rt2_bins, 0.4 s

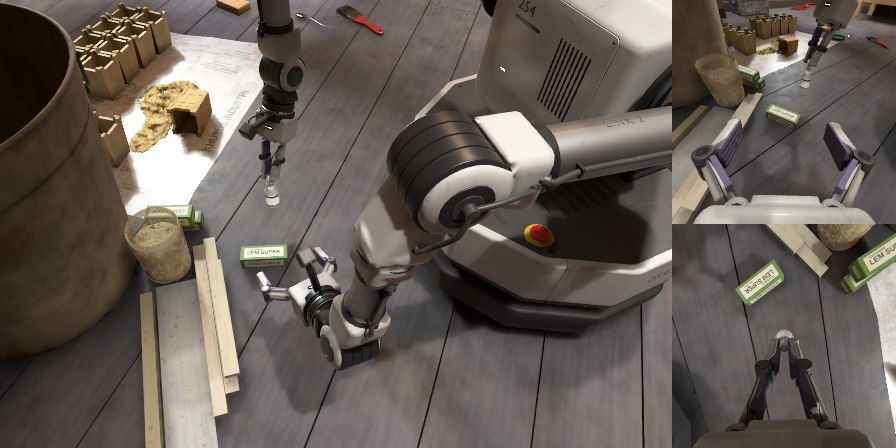R 502 -266 147, 28 21 -94, 60 -80 -1, 10. L 553 -12 172, 9 -93 -35, -100 -9 0, 96. Camera 681 457 880, -26 -57 -78, -91 41 1

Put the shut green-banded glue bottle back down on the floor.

0 125 120 97 128 128 127 255 128 128 128 128 128 128 0
